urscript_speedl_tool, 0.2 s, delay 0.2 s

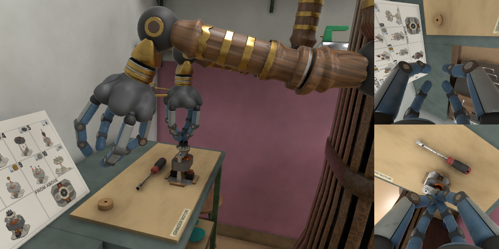R -9 294 889, -1 100 1, 57 0 82, 0, tips 0 -12 178, 16 -1 180, 3 7 175, -12 3 178. L -173 222 545, -42 91 2, 81 36 46, 43, tips 0 31 179, 31 0 179, 0 -31 179, -31 0 179. Base. Camera 471, 1 27 96, 100 -4 0

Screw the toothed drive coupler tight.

speedl(in_tool([0.004, 0.013, -0.011, 0.00, 0.00, 0.00]), a=5) # right
rq_move(211) # right
set_thumb([0.000, -0.002, 0.008]) # right
set_index([0.000, 0.000, 0.000]) # right
set_middle([-0.005, 0.007, 0.001]) # right
set_ring([-0.005, -0.005, 0.000]) # right
speedl(in_tool([0.000, 0.000, 0.000, 0.00, 0.00, 0.00]), a=5) # left
rq_move(199) # left
set_thumb([0.000, 0.000, 0.000]) # left
set_index([0.000, 0.000, 0.000]) # left
set_middle([0.000, 0.000, 0.000]) # left
set_ring([0.000, 0.000, 0.000]) # left
set_base([0.000, 0.000, 0.00])
